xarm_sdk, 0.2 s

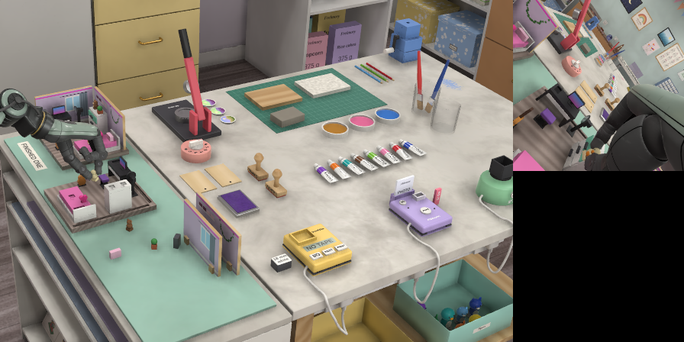R 478 185 882, 29 -22 -93, 93 30 22, 0, tips 19 43 149, 21 69 150, 8 53 84, -13 49 75. Camera 251 -1519 1951, 30 79 -53, 95 -32 5
arm.set_servo_cartesian([477.7, 185.1, 882.3, 166.6, 16.7, 103.9])
arm.set_gripper_position(0)
arm.move_thumb(19.4, 43.0, 148.7)
arm.move_index(21.5, 69.3, 150.3)
arm.move_middle(8.2, 52.5, 84.2)
arm.move_ring(-13.1, 49.3, 74.9)

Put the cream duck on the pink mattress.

arm.set_servo_cartesian([467.2, 191.4, 876.5, 166.1, 16.7, 94.8])
arm.move_thumb(19.7, 46.3, 147.9)
arm.move_index(21.5, 66.1, 149.4)
arm.move_middle(8.1, 52.6, 84.2)
arm.move_ring(-13.1, 48.9, 75.2)
